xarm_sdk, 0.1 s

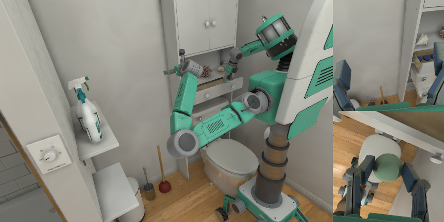R 525 -105 1103, 32 6 -95, 18 -98 0, 45. L 398 417 1339, 97 -19 -17, -16 -97 18, 116. Base. Camera -471 925 1602, 80 -38 -46, -48 -87 -11
right.set_servo_cartesian([525.5, -104.8, 1102.7, -179.9, -19.1, 10.0])
right.set_gripper_position(329)
left.set_servo_cartesian([397.7, 416.7, 1338.6, 133.1, -76.0, 36.5])
left.set_gripper_position(850)
base.move(0.0, 0.0, 0.0)

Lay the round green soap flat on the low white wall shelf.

right.set_servo_cartesian([524.1, -106.8, 1103.2, -179.9, -19.2, 10.0])
right.set_gripper_position(229)
left.set_servo_cartesian([395.9, 414.1, 1339.9, 133.1, -76.1, 36.6])
base.move(-17.5, 25.0, 2.0)
